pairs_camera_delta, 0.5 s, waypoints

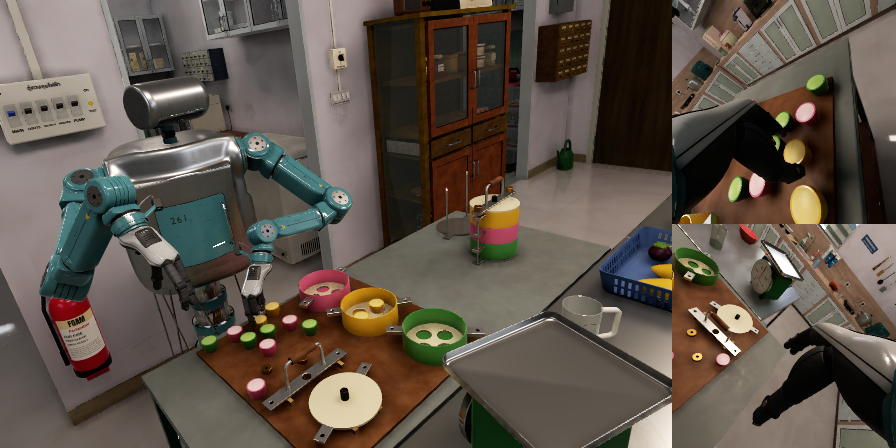R -319 133 854, 11 92 38, 77 17 -62, 96, tips 15 -12 123, 21 106 124, 4 106 125. L -214 246 1191, 11 92 38, 16 -39 91, 34, tips 15 -13 124, 15 -80 126, 6 -44 74. Base. Camera 714, -11 -92 -38

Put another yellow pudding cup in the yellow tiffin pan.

L: position x=+3 y=+17 z=+7 rotation rx=+0.5 ry=+0.3 rz=+0.3 grip=-14 thumb thumb_x=+0 thumb_y=-9 thumb_z=+0 index index_x=+0 index_y=+11 index_z=+0 middle middle_x=+0 middle_y=+0 middle_z=+0
